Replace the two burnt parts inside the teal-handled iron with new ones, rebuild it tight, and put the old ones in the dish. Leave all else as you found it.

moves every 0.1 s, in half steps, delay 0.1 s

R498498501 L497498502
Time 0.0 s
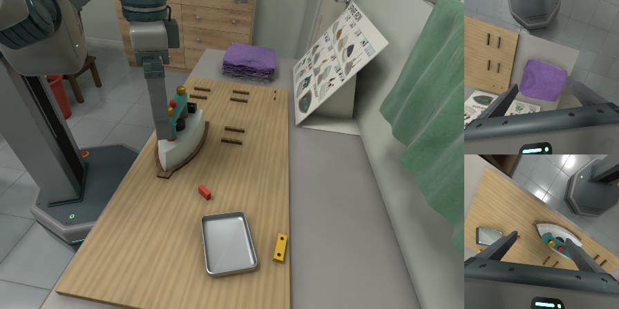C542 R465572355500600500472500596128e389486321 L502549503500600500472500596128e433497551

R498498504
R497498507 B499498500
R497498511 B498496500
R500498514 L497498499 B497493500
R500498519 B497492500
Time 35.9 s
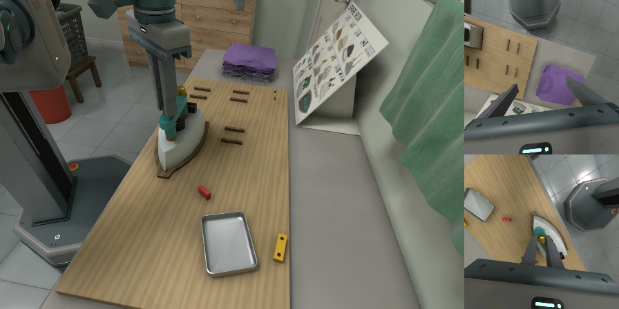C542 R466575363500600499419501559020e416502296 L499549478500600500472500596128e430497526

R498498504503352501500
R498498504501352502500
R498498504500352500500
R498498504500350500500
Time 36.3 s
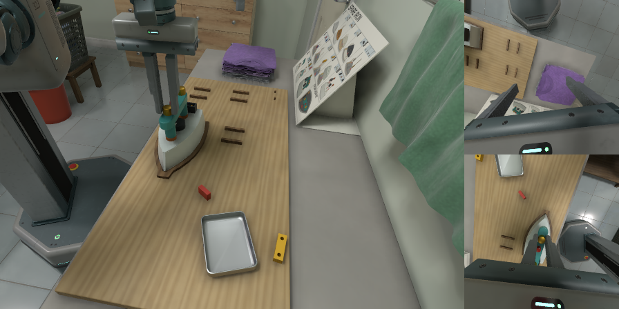C542 R466575363500600499404500473020e418508294 L499549478500600500472500596128e430497526

R498498504500350500500
R498498504501350502500e513528494
R498498504501352502500
R495498503501352502500
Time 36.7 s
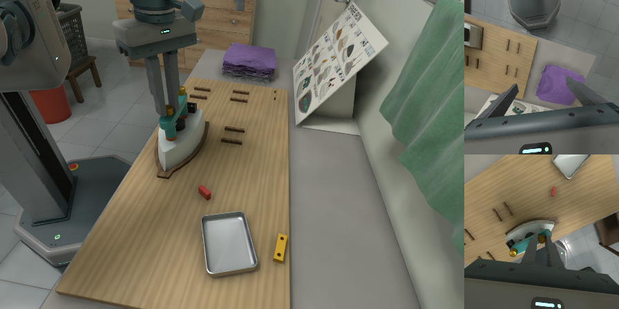C542 R467575363500600500445500417020e419512293 L499549478500600500472500596128e430497526

R495498503500352500500
R495498503500352500500
R497498502500352500500
R497498502500358500500e512518500
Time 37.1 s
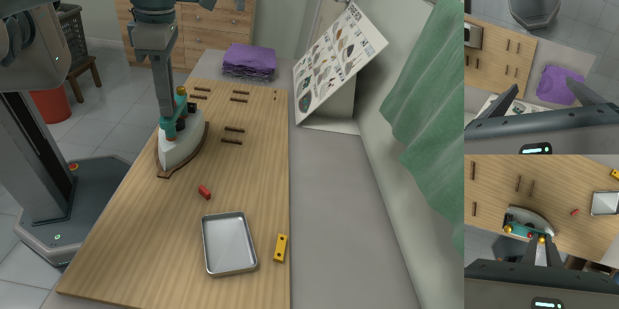C542 R467575364500600500521500402020e420514293 L499549478500600500472500596128e430497526

R497496502500396500500
R497494502500440500500
R497492502
hold
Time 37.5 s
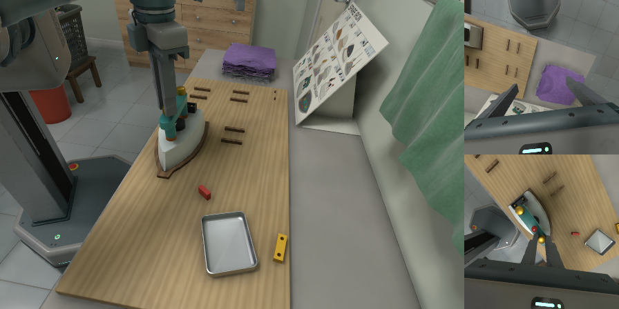C542 R466575364500600500562500421020e421516292 L499549478500600500472500596128e430497526

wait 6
R495496503
hold
hold
R494470501
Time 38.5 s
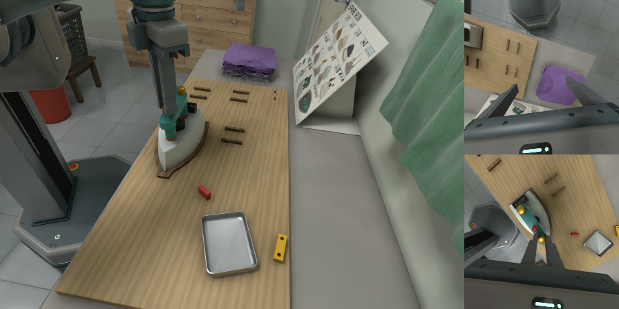C542 R466574364501600500562500422020e421516292 L499549478500600500472500596128e430497526

R493444500500506500500
R488434489500538500500
R485444476500574500500
R481474462500606500500
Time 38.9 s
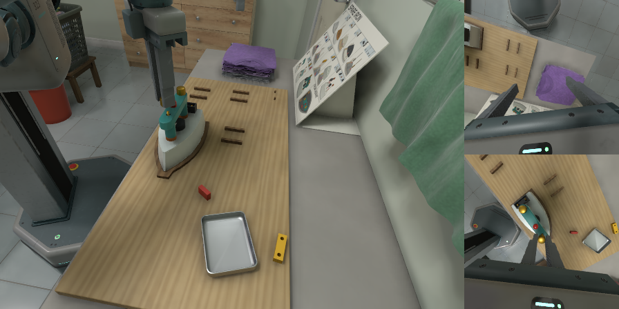C542 R465567363501600500555500416020e419513292 L499549478500600500472500596128e430497526

R477502455500624500500
R475526452498634501500e476560468
R473540453498638501500
R475548452498638501500
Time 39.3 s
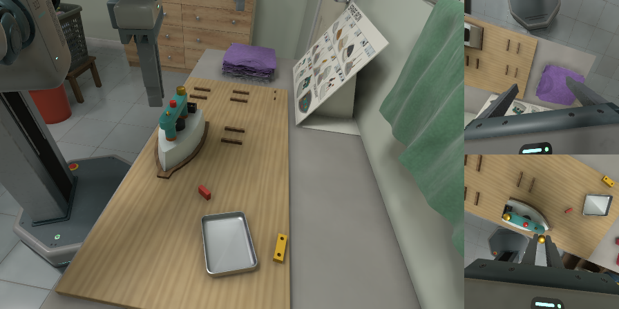C542 R462567356500600500492500400020e414521288 L499549478500600500472500596128e430497526

R475556452500638500500
R475560452500638500500
R475566452500640500500
R473572453498640501500
